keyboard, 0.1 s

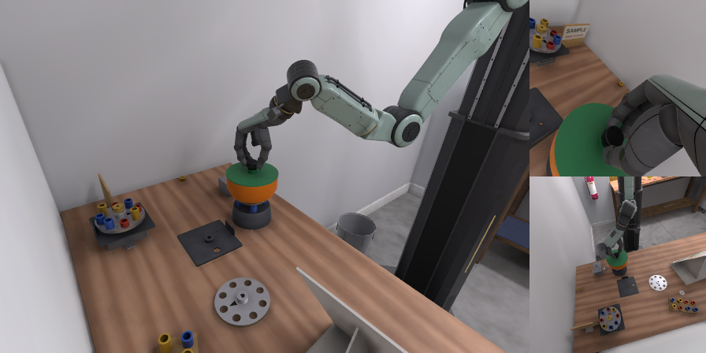R -21 346 715, 0 100 -1, -81 1 59, 23, tips 19 34 148, 32 78 150, 8 74 149, -13 52 67. Base. Camera 1401, 2 48 88, 100 -3 0

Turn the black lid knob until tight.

> s1 e9 x15
